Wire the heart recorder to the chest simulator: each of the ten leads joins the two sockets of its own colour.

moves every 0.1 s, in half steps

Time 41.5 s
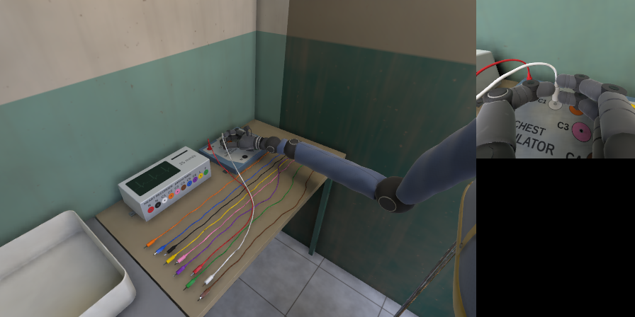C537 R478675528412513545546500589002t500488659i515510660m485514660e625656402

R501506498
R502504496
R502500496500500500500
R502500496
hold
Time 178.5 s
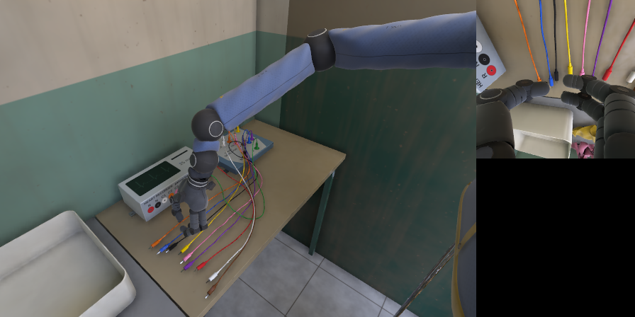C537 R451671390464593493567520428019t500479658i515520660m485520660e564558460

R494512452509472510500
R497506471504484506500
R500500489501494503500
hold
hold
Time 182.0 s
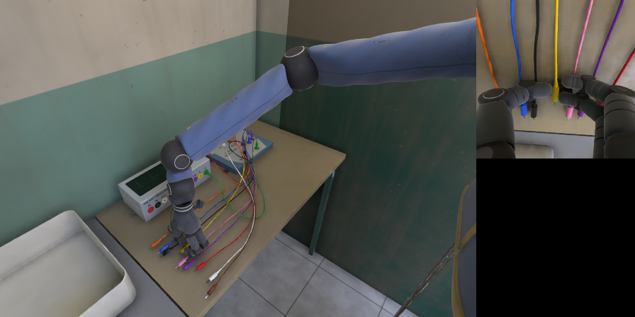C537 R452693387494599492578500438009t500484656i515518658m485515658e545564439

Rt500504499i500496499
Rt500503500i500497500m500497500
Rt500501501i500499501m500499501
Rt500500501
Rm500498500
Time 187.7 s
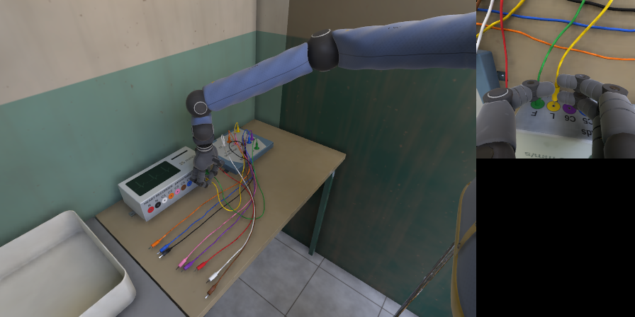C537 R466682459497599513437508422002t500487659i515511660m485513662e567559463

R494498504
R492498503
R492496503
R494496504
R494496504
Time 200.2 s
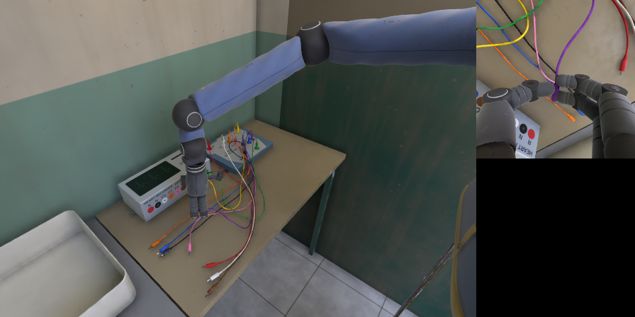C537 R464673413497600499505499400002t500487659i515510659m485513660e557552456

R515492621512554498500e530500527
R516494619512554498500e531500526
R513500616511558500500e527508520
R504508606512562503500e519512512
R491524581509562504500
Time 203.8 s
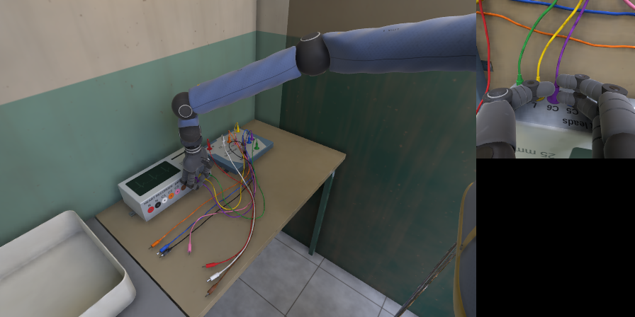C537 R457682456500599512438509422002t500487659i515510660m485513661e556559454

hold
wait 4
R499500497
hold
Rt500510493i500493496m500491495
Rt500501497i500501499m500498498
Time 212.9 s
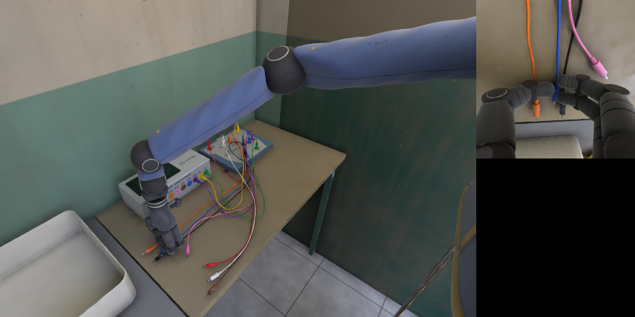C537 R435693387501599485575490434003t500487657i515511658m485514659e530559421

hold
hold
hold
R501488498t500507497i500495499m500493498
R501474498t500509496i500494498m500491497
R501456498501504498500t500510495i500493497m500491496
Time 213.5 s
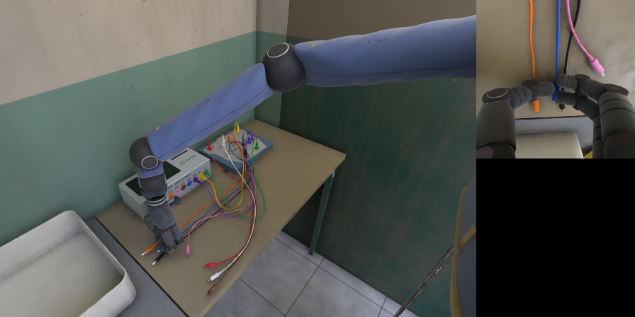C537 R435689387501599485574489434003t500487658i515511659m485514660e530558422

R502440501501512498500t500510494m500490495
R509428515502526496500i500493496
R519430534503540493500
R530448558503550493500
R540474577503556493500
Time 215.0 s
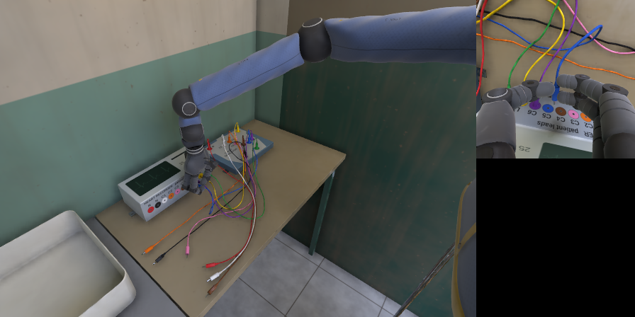C537 R460676443500600508444507417002t500487658i515511659m485514660e558550457

R477542525510530502500
R478532517
R486518507
hold
hold
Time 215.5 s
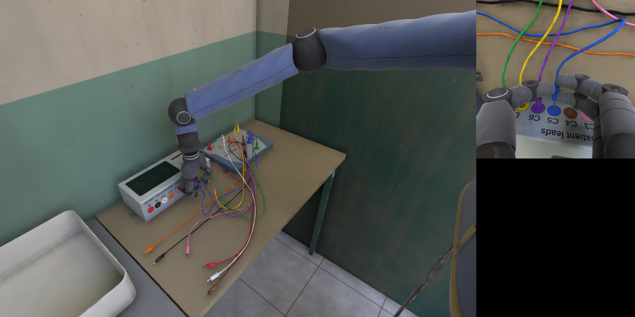C537 R457683447501599511437509423002t500487658i515511659m485514660e554555453

hold
Rt500512493i500492496m500489495
R497496497503500503500t500513492i500490495m500487494
R492494499t500514491m500487493
R493492501i500489494m500486493
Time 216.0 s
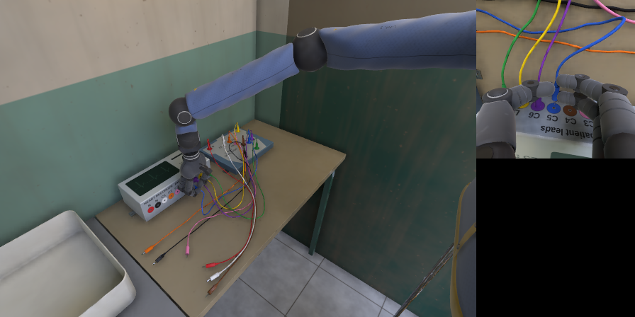C537 R455682447499599512437509423002t500487659i515510660m485514661e554555453

R492494503502500501500
R492498503
R494498504
R494496504
R492496503
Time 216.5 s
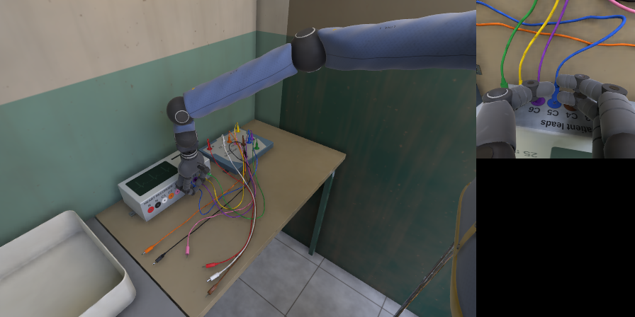C537 R454682449499599513437509423002t500487659i515510660m485513661e553555452

R491498505
R491498505
R491498505
R489496506
R488498508
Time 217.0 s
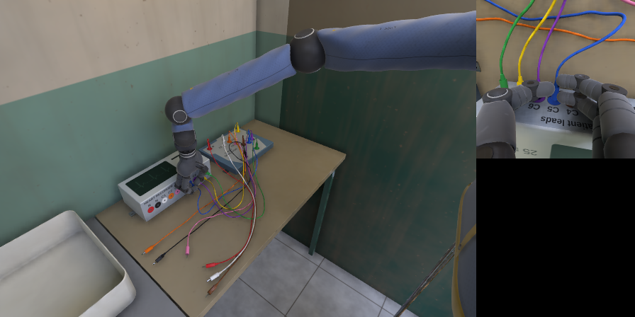C537 R452682450499599513437509423002t500487659i515510660m485513661e551555450

R487498510
R491498507
hold
hold
R494498504
R497498501
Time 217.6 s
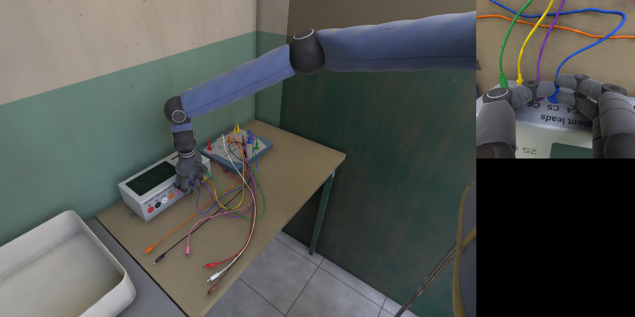C537 R451682451499599513437510423002t500487659i515510660m485513661e551556449

Rt500510493i500493496m500490495
Rt500501497i500501498m500498497
Rt500495499i500506500m500503499
Rt500494500i500507501m500504500
Rt500494501i500506501m500505500
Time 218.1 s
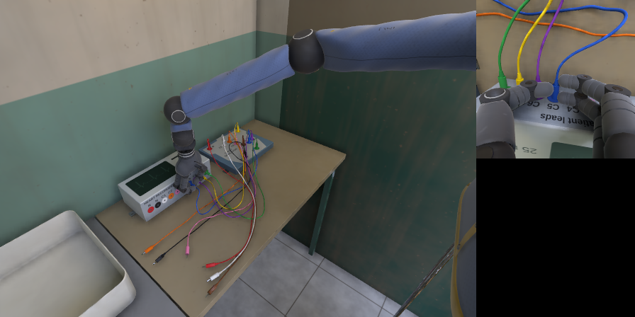C537 R451682451499599513437509423007t500484657i515515659m485514659e551556449

Rt500495502i500503501m500505501
Rt500496502i500501500
R503494499t500496502m500504501
R503470497m500503501
R505444493500498500500t500494501i500503500m500504500
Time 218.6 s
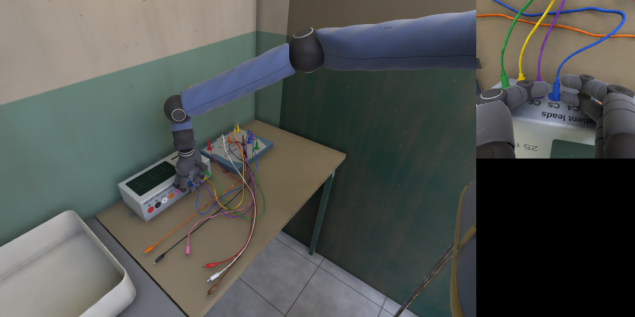C537 R451680451499599513437509423017t500479659i515517660m485520660e552554451

R513424479501478503500t500498500m500502500e516448528
R524418458503456503500t500500499m500500499
R533438420505442504500m500499500
R534472386505438504500t500502500
R532492370503440503500t500501500
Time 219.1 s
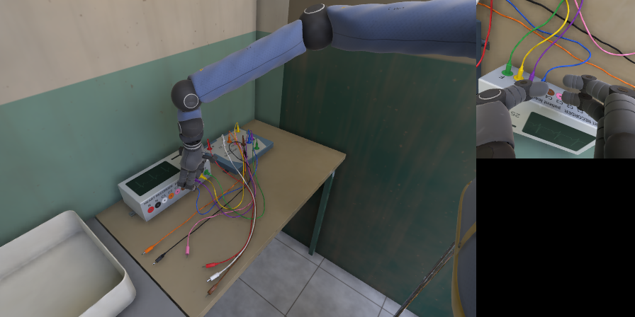C537 R457664435489598515472511405020t500478658i515520660m485521660e558541459

R532502370500446504500e498498499
R532504368500450506500e493496495
R534502371500454506500e490500492
R534500371498456506500
R534502369497454507500
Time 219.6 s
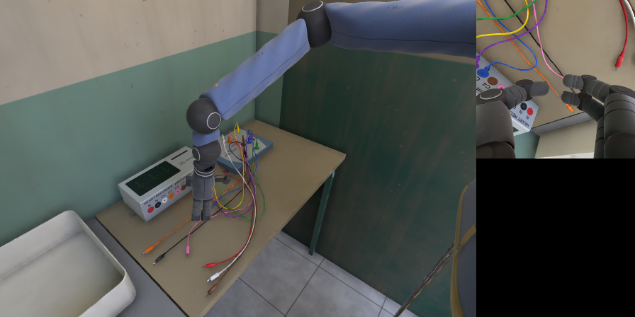C537 R465665400479597509518513402019t500478659i515520660m485520660e556540458

R533504373500454511500
R533506373503452514500
R531510378507452516500e479514478
R529516388508454518500e478518474
R530520402508458516500e481520477
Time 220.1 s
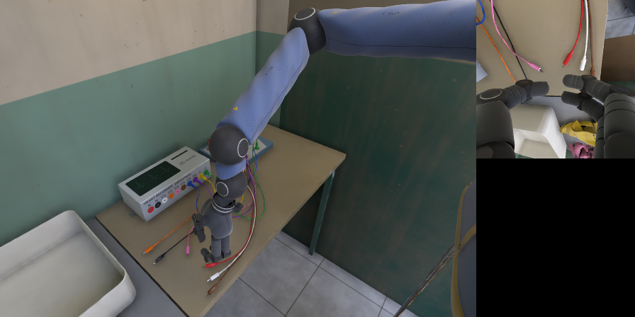C537 R472668367464593501556523420019t500478659i515520660m485520660e550544451

R525518419508464516500e485522479
R520514437509472515500
R515512452507478509500
R507506473504488506500
R502502490501496503500
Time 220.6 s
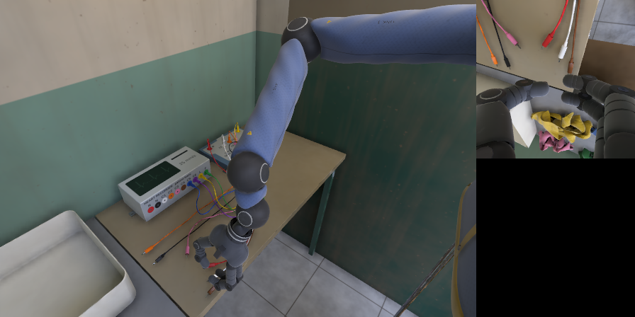C537 R476673352455589499570535438019t500478659i515520660m485520660e545547446

R502498496
hold
hold
hold
R500514496497500486500
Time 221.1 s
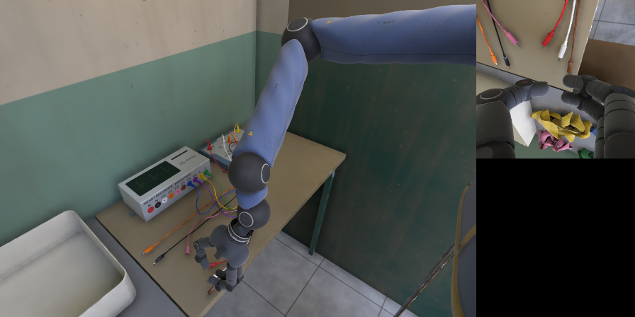C537 R476673351456590498571534438019t500478659i515520660m485520660e546548446

R499530493496500472500
R498534495497502466500
R498534495495502465500
R498532495495500465500
R500534496496500468500e475514462
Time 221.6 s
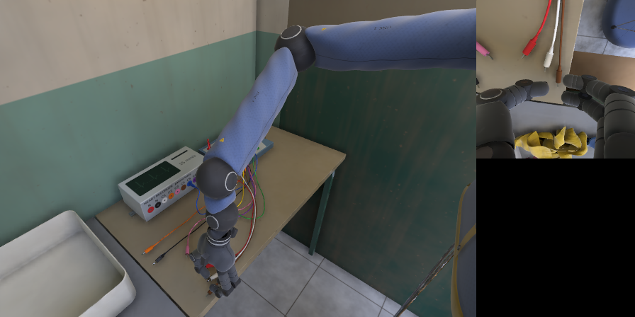C537 R476683351485599493577507436019t500478659i515520660m485520660e541551439

R500538494498502478500
R502542494498502488500
R502538494500500496500
R503524499
R508512506
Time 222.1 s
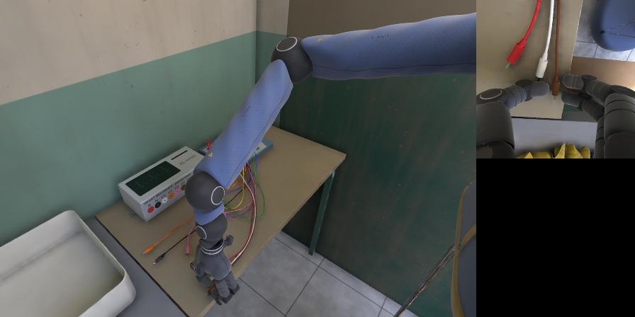C537 R477693350493599492577500436019t500478658i515520660m485520660e538557433

R514504514
R517498518
R517496518
R508492508
R500490496
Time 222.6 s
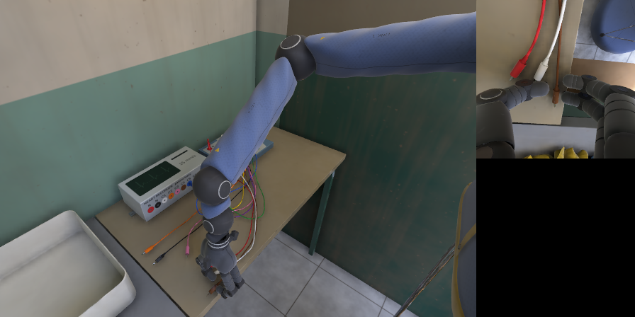C537 R480692354493599492577500436019t500478658i515520660m485520660e541557438

R493494486
R491500485
R494506489
R498508495
hold
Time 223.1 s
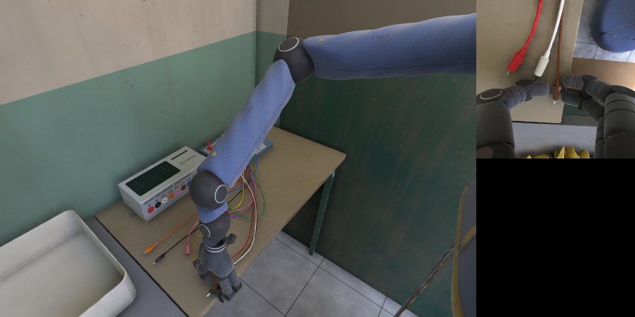C537 R478693352493599492577500436019t500478658i515520660m485520660e540557435

R500500500
hold
R501500498
Rt500503500i500497501m500497500
R505498498500502500500t500501499i500499500m500499499
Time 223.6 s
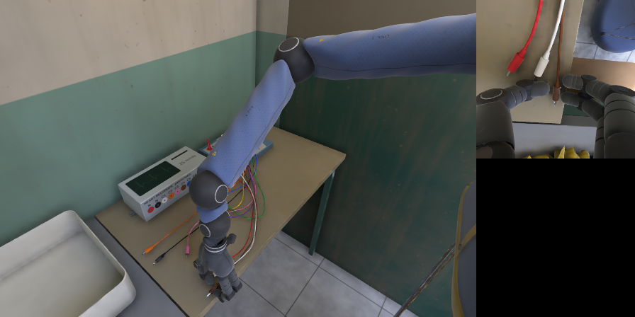C537 R479693352493599492576500436017t500480658i515519660m485519660e540558435

R509496499500504500500t500503499i500498500m500497499
R507496499t500505497i500496498m500495498
Rt500506497i500495498m500495498
Rt500505498m500495498
Rt500498503i500500502m500500502
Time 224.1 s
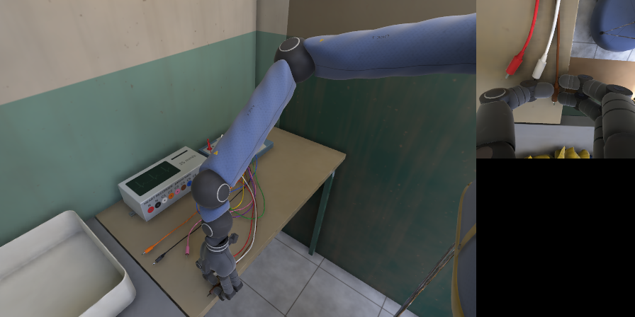C537 R480693352493599492575500434006t500486655i515514658m485514658e540558436

Rt500496503i500498502m500502502
Ri500497502
Rt500498501i500496501
Ri500495500
Ri500495499
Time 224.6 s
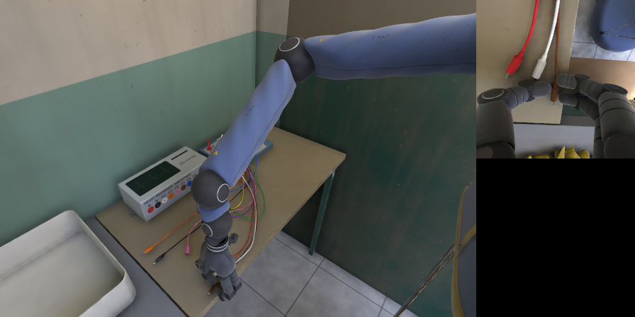C537 R480693352493599492575500434009t500482659i515510660m485516660e540558436

Rt500504499i500498499m500498500
Rt500503500i500498500
Rt500505500i500495500m500495500
Rt500501500m500495500
Ri500499500m500499500
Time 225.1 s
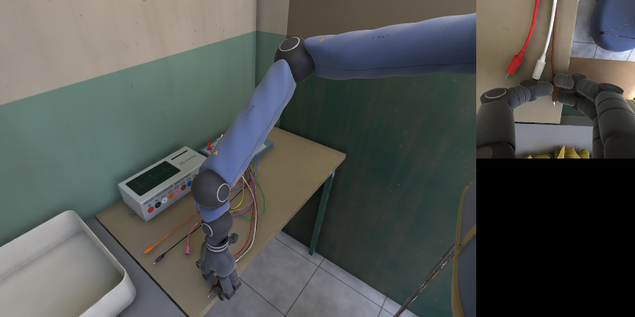C537 R480693352493599492575500434003t500484659i515506661m485513661e540558436

R501500498t500504498i500497498m500497498
Rt500508497i500495497m500495497
Rt500509496i500494496m500494497
hold
Ri500493496
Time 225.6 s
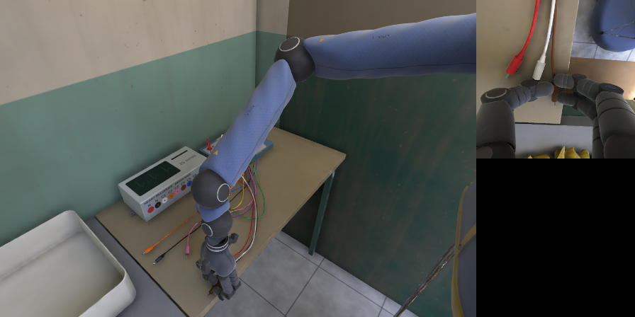C537 R480693353493599492575500434002t500485659i515507660m485513660e540558436

hold
hold
R501488498t500509495i500492496m500493497
R501474498500502500500t500511494i500491495m500491496e497480503
R499456497501506498500t500512493i500490494m500491495
R500440500502510496500m500491495
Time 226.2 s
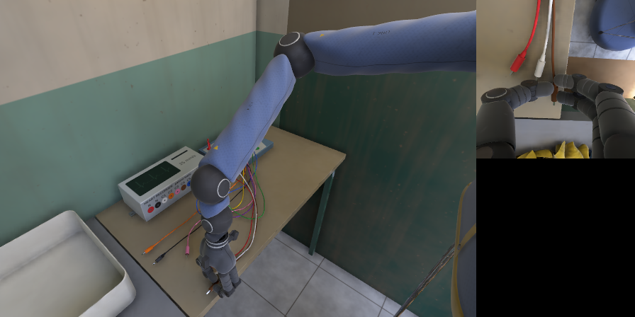C537 R480688352493599492574499433001t500486659i515506661m485512660e540554437

R494430519500522494500
R488432540497534490500
R476450574499542491500
R468472604501550492500e528486537
R466490614505552493500e530494536
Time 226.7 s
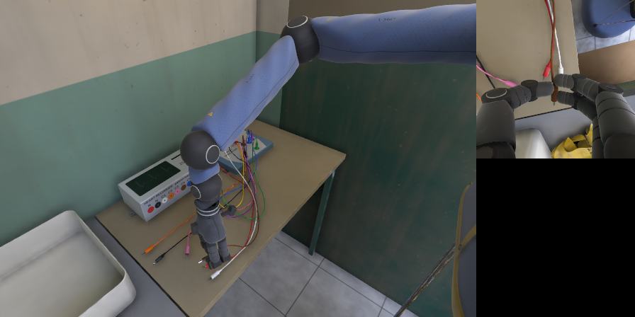C537 R476673369497600493548495412001t500486659i515506661m485512660e545546446

R465494616508552497500e526498530
R468496614509552499500e524498527
R466494614511548500500
R466494614513546501500
R465494616513546501500
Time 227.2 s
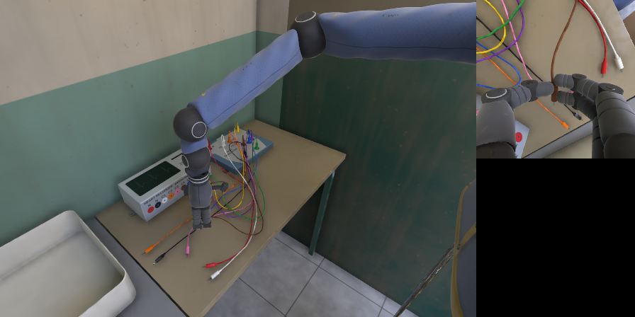C537 R467672402497600502502502400001t500486659i515506661m485512660e552545453

R466494614511546500500
R466496614510550502500e500504500
R467502607510554502500e498508495
R468510595509556504500e492520488
R467528571507552505500e485538479
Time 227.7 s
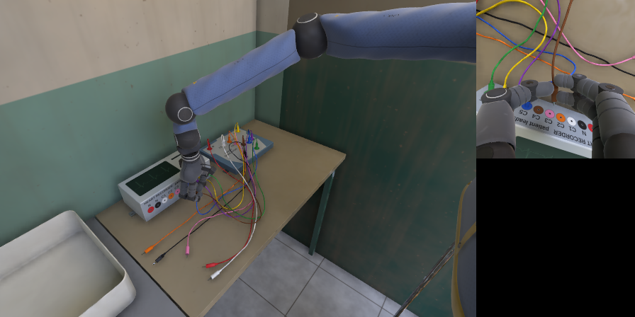C537 R458673432500600510454508412001t500486659i515506661m485512660e553547454

R469542544505542504500e482544471
R472542525505526504500e477540467
R477532514e478530469
R486516507e486516481
R496504498
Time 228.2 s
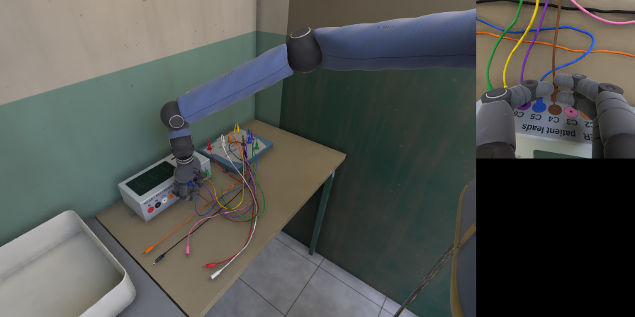C537 R451682441500599512436509423001t500486659i515506661m485512660e549554448

hold
hold
hold
hold
R500498496
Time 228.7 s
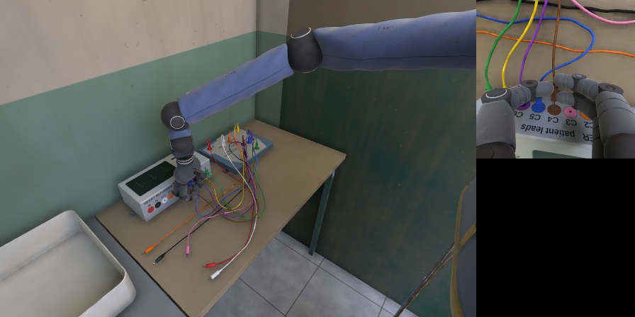C537 R451682441499599512437509423001t500486659i515506661m485512660e549554448

hold
hold
hold
R499496497498502499500t500515491i500488493m500489494
R494496498497506497500t500515490i500487492m500488493
R492496499497508497500
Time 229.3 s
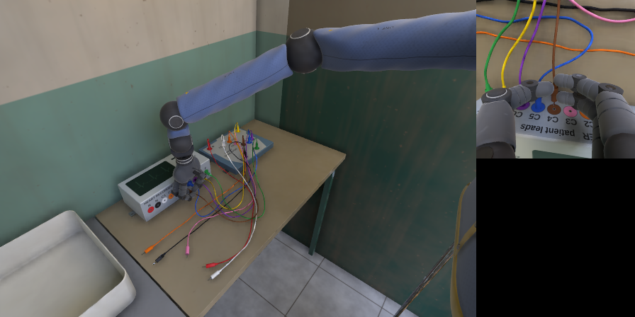C537 R451682441501599511435509424001t500486659i515506661m485512660e548555447

R491496501t500516490
R492496503
R494498504
R494498504
R491498505
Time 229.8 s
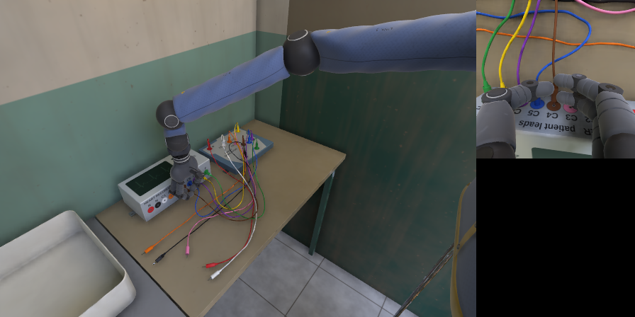C537 R449682442502599510434509426001t500486659i515507661m485512660e546555444

R491498507
R491498507
R491498505
R491496507
R487496510502500501500
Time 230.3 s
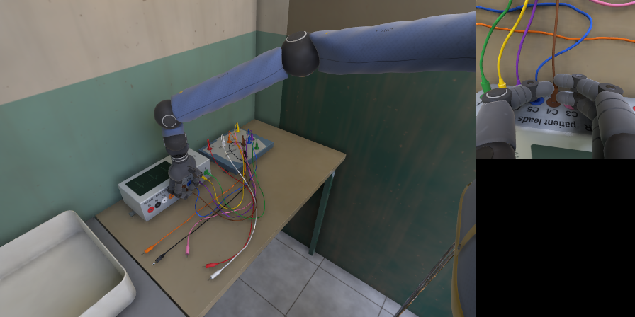C537 R447682443502599510434509426001t500486660i515507661m485512660e545555443

R487498512
R487498510
R490498509
R501498498500500500500
hold
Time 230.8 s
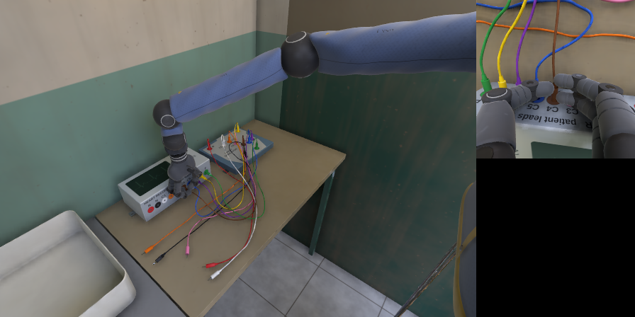C537 R446682444502599511434509426001t500486660i515506661m485512660e544556442

hold
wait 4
R500498500
Ri500487492
Rt500511492i500492494m500492495
Rt500502496i500502497m500499498
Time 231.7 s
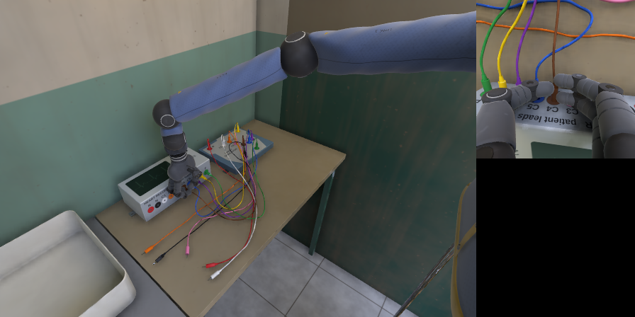C537 R446682444502599510434509426001t500486660i515507661m485512660e544555442

Rt500496499i500510499m500504500
Rt500495500i500511500m500505501
Rt500495501i500509501m500505501
Rt500496501i500503501
Rm500501500
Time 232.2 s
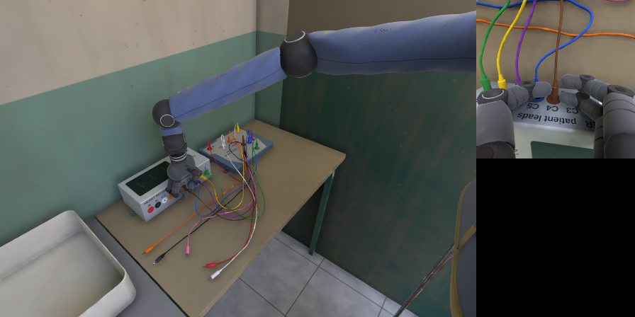C537 R446682444502599510434509426013t500482658i515518660m485517660e544555442

R503494497t500497501
R503472497
R504448495499496502500t500496501i500503500m500502500
R508434492500474500500t500498500
R512436486499452497500m500502500
